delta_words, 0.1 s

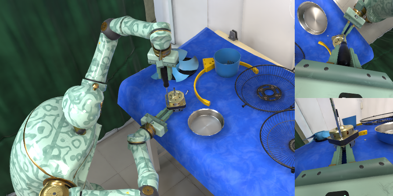R -53 1230 1158, 65 0 76, 76 0 -65, 13. L -49 1025 1160, 0 100 0, -94 0 35, 29. Camera 1253, -8 70 71, 99 12 0

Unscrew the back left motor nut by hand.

R right 0 L down 3 near 1 cw 27 close 29
